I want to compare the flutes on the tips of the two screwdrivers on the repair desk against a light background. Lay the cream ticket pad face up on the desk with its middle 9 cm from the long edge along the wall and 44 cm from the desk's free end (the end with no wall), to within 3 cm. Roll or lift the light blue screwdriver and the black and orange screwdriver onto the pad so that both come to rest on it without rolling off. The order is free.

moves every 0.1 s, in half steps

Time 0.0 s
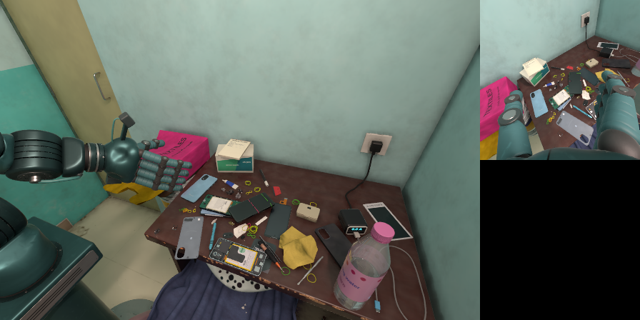C535 R446577367569546556555516418126t500424645i535574647m512574647r488574647l465574647

hold
R506504515498496498500t500503500i500496500m500496500r500496500l500496500
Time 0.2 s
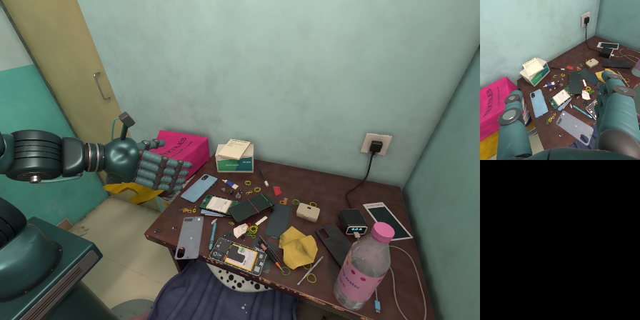C535 R446577367569546556555516418126t500424645i535574647m512574647r488574647l465574647

R517512540496490497500t500507500i500493500m500493500r500493500l500493500
R528518565493484495500t500510500i500491500m500491500r500491500l500491500
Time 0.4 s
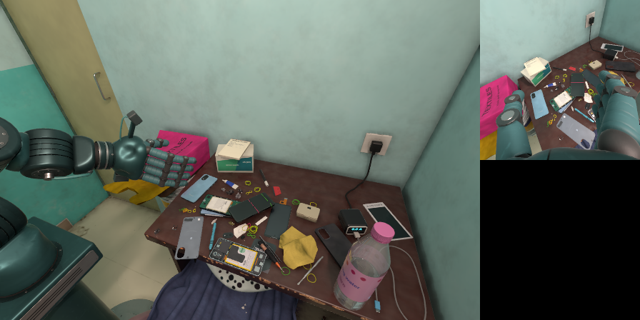C535 R448578371568546558558514420124t500427645i535569647m512569647r488569647l465569647

R534520583491480495500t500509500i500494500m500494500r500494500l500494500
R537524592489478493500t500506502i500498501m500498501r500498501l500498501
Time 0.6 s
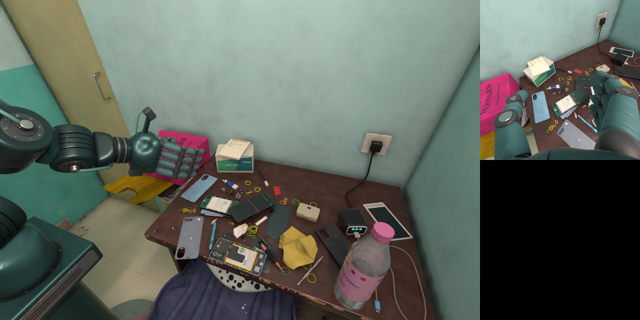C535 R452581380564546561565510424113t500433645i535564647m512564647r488564647l465564647

R537526594489478493500t500497499i500500499m500500499r500500499l500500499
R540526598489476493500t500499498i500497499m500497499r500497499l500497499
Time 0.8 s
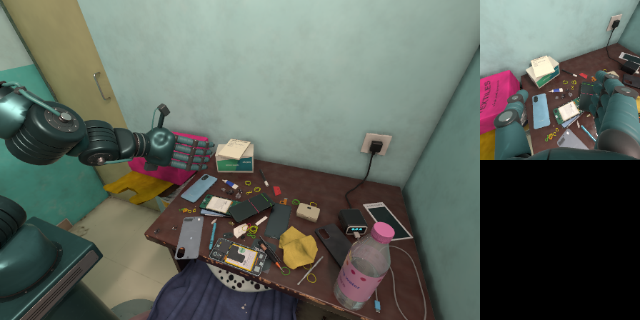C535 R457584393559548565573504431112t500433646i535564647m512564647r488564647l465564647

R540524598489476493500t500502498
R540524596489476491500t500504499
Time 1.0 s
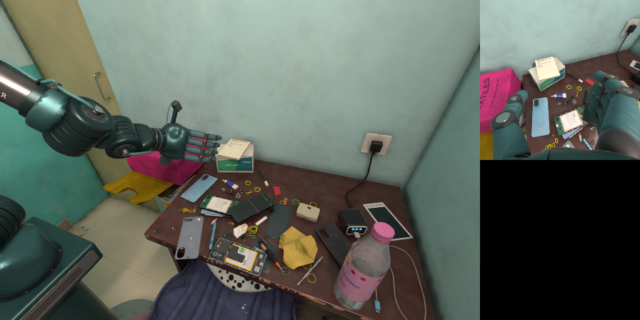C535 R461587404554549568579499438108t500435644i535561646m512561646r488561646l465561646

R540526596489476491500t500507502i500497501m500497501r500497501l500497501
R542526598489476493500t500517502i500492501m500492501r500492501l500492501
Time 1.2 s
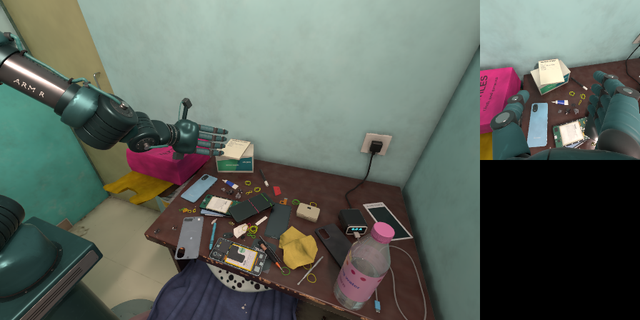C535 R465590415549551571584494446104t500437645i535560647m512560647r488560647l465560647

R542526598489476493500t500501500i500499500m500499500r500499500l500499500
R540528596491478493500t500505500i500499500m500499500r500499500l500499500
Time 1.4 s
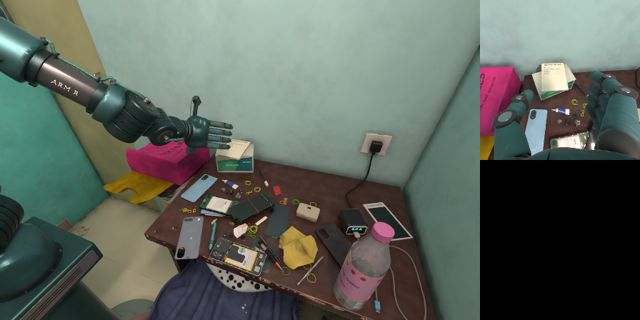C535 R469592423545552572587491452095t500443646i535556647m512556647r488556647l465556647

R539530594491478493500t500494498i500504499m500504499r500504499l500504499
R539534588491478493500i500503500m500503500r500503500l500503500
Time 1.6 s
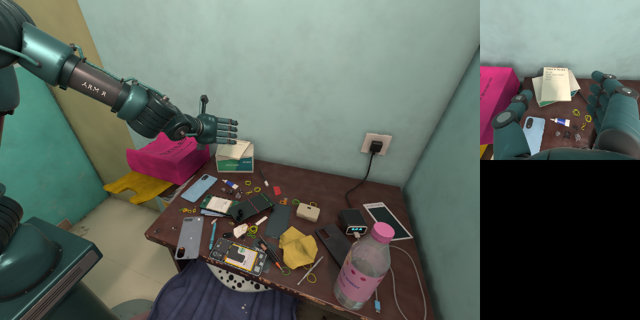C535 R474596436539554575592486462100t500441645i535559647m512559647r488559647l465559647

R534536581491482493500
R528538567493486495500
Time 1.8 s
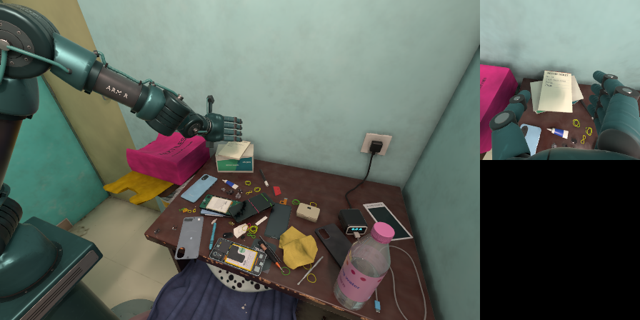C535 R476599442536555575593484467104t500438645i535560647m512560647r488560647l465560647

R525540557493488495500t500499500
R519538544496490497500
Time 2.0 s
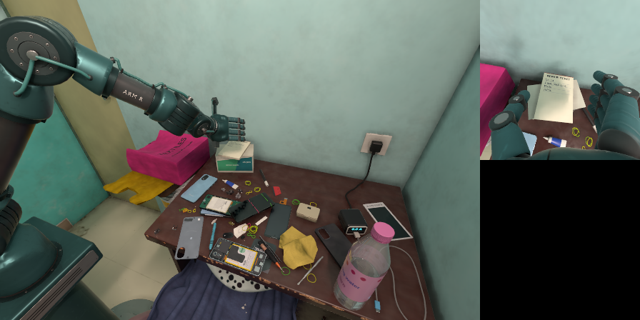C535 R479605450533557575595481474105t500438644i535561647m512561647r488561647l465561647

R514536535498492498500
R511526521498496498500
